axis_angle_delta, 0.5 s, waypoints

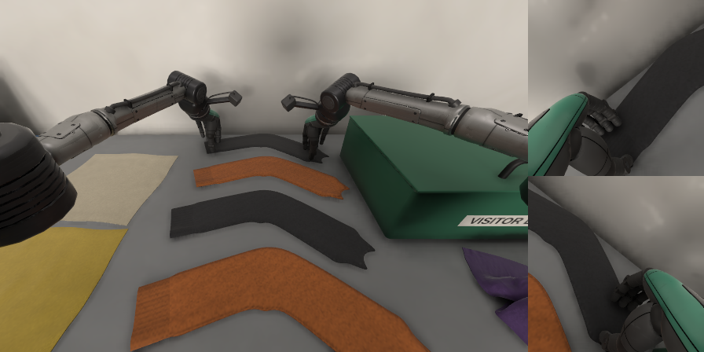R 776 -138 16, 0 1 -100, 100 1 0, 44, tips 15 18 124, 21 76 125, 4 76 125, -12 77 122, -28 79 109. L 820 156 16, 1 2 -100, -100 0 -1, 43, tips 15 -18 124, 21 -76 126, 3 -76 125, -12 -77 121, -28 -79 109. Base. Head 0 17. Camera 249 0 324, 79 0 -61, 0 -100 0

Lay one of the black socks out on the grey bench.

right position: 0.0 0.0 -0.3; rotation: -0.12 0.99 0.00 0.3; gripper: 2.8; thumb: 0.1 1.5 -0.3; index: -0.1 -0.8 -0.1; middle: 0.0 -0.4 0.0; ring: 0.0 -0.6 0.0; little: 0.0 -0.6 0.0
left position: 0.1 0.0 -0.4; rotation: 0.08 0.99 0.14 0.2; gripper: 3.1; thumb: 0.1 -1.1 -0.2; index: 0.0 0.8 -0.2; middle: 0.0 0.3 -0.1; ring: -0.1 0.8 0.0; little: 0.0 0.8 0.0
base: 0.0 0.0 0.0
head: 0.0 0.2
